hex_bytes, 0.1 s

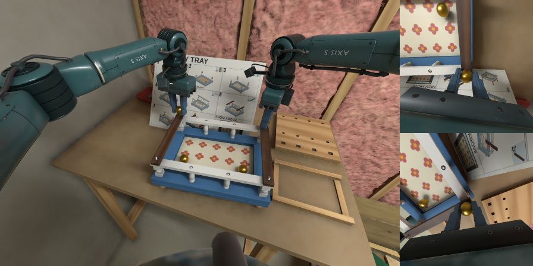R 204 332 433, 0 100 0, 50 0 86, 26. L -69 332 494, 1 100 1, -88 0 47, 26. Base. Head 7 41. Camera 482, 0 66 75, 100 0 0

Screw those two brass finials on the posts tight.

800800800800800800D23800800800800800800D25800800800800800
